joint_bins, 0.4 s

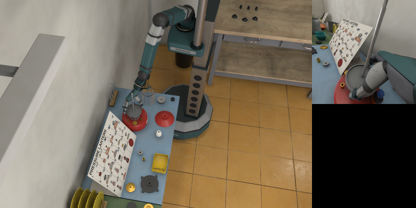R joints -72 59 95 -23 40, 234 643 145, -28 41 -87, 76 65 7, 96, tips 16 -9 123, 22 115 120, 3 103 128. Torso joints 785. Base. Camera -226 1664 1763, 17 -56 -81, -96 -29 0

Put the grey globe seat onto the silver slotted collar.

128 134 125 125 128 233 128 128 128 128 128 128 128 128 128 128 128 128 128
